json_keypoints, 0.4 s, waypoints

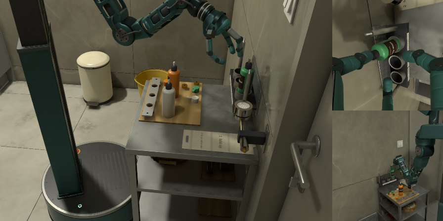R 533 -334 254, 45 -29 -84, -39 78 -48, 57, tips 0 -37 152, 32 18 152, -32 19 153. Base. Camera 53 -1251 773, 21 77 -60, 97 -26 1
{"arm": {"points": [479.1, -298.4, 355.3, 548.1, -364.0, 272.7, 517.8, -303.3, 235.4], "thumb": [0.0, -36.9, 152.1], "index": [31.7, 18.3, 152.2], "middle": [-32.4, 18.7, 152.5]}, "base": [0.0, 0.0, 0.000]}

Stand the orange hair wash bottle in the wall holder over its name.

{"arm": {"points": [389.1, -220.2, 368.3, 441.9, -293.0, 279.9, 440.4, -220.6, 253.2], "index": [32.7, 18.3, 152.2], "middle": [-32.4, 18.1, 152.5]}}
